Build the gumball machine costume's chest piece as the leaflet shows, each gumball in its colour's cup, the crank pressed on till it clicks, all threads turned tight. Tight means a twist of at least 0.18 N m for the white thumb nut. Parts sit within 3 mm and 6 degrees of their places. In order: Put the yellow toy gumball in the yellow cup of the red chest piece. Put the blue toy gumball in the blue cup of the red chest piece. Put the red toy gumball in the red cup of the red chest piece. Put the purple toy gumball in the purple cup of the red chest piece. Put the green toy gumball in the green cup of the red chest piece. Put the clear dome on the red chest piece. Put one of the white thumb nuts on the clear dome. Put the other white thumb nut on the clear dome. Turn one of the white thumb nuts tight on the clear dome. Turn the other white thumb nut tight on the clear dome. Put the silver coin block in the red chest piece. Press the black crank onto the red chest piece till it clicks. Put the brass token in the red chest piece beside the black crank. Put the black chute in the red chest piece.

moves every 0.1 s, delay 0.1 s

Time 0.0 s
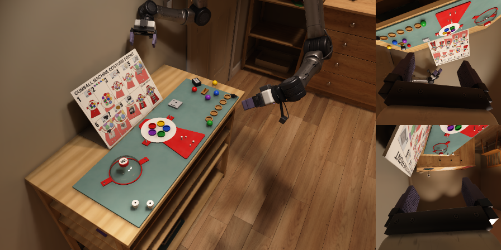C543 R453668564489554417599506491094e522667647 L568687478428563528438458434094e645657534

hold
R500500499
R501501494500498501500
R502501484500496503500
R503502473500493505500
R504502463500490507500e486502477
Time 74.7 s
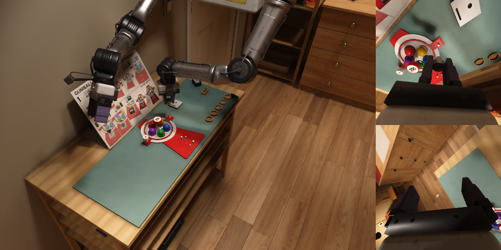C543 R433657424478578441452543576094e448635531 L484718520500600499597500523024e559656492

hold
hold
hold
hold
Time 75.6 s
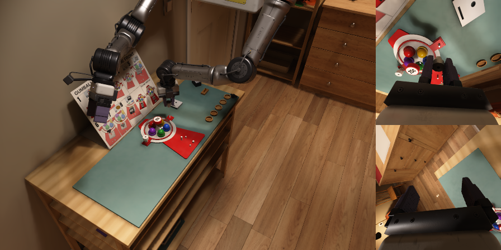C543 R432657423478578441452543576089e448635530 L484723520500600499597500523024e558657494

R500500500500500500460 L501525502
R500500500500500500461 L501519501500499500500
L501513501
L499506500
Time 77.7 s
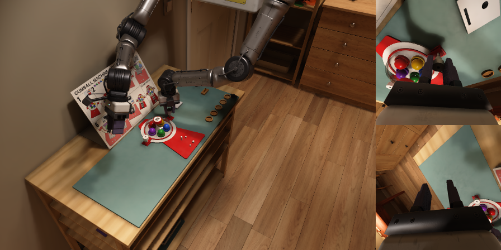C543 R445693441488592463441523578036e448643539 L484733520500600500597500524024e557658498

R531594580525489494500e499519529
R527580579523491495500e499516527
R521560568519493496500e499512521
R513537547513496497500e500508514
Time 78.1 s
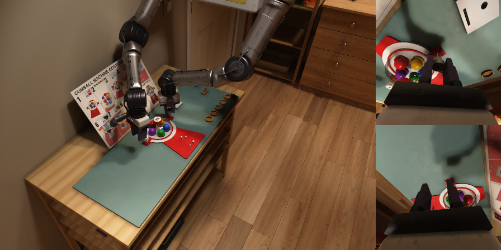C543 R457727473498600494432503573036e447650550 L484733520500600500597500524024e557658498

R505516522506498498500e500503507
R502504505
hold
hold
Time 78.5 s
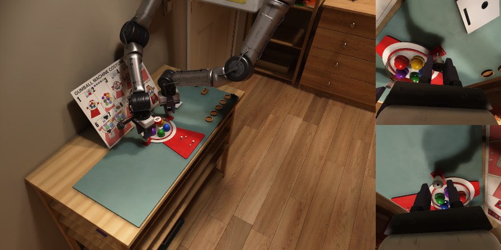C543 R459731479500600500431500572036e447651552 L484733520500600500597500524024e557658498

hold
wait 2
R499499499
hold
hold
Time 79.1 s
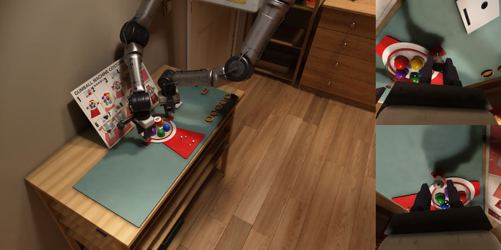C543 R459731478500600500431500572036e447651552 L484733520500600500597500524024e557658498

hold
hold
R500502500 L500501500
R501503500 L500503500
R501505500501500500500 L500504500
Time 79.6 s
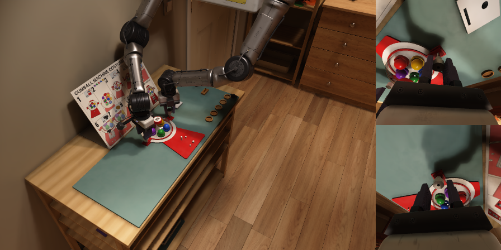C543 R459732478500600500431500572036e448651552 L484734520500600500597500524024e557658498

R500506500 L500504500
R500506500 L500504500
R500505501 L500505500
R500506501 L500505500
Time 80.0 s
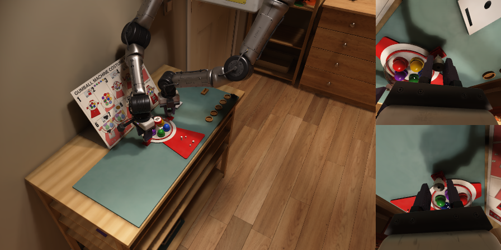C543 R459734479500600501431500572036e449651551 L484736520500600500597500524024e556658499

R500506500 L500505500
R500506500 L500504500
R500505500 L500503500
R500504500
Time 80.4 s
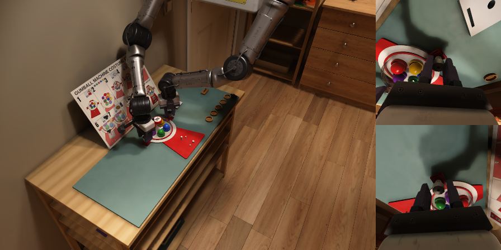C543 R459736479500600501431500572036e451652550 L484737520500600500597500524024e556658500

R500504499 L500501500
hold
R500500500
hold
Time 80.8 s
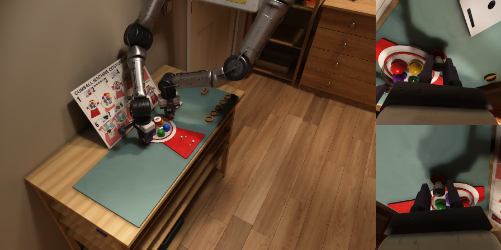C543 R459737478500600500431500572036e452652550 L484737520500600500597500524024e556658500

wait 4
R500501501
hold
hold
hold
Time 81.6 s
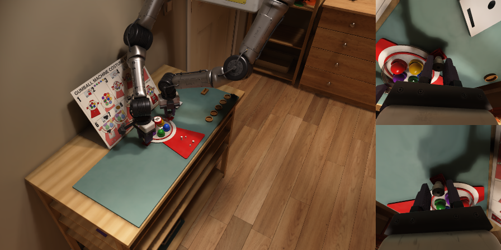C543 R459738479500600500431500572036e452652550 L484737520500600500597500524024e556658500

R499499499
hold
R499499499
hold
R499499500
hold
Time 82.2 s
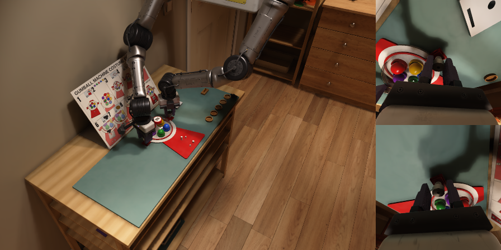C543 R458737479500600500431500572036e451652550 L484737520500600500597500524024e556658500

hold
hold
R500500500499500500482
hold
hold
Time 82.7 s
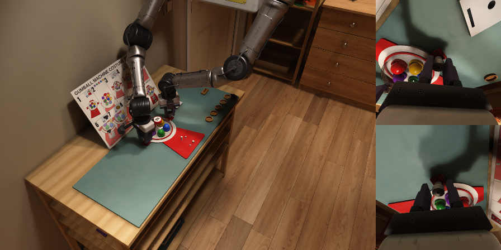C543 R458737479500600500431500572036e451652550 L484737520500600500597500524024e556658500

hold
hold
hold
hold
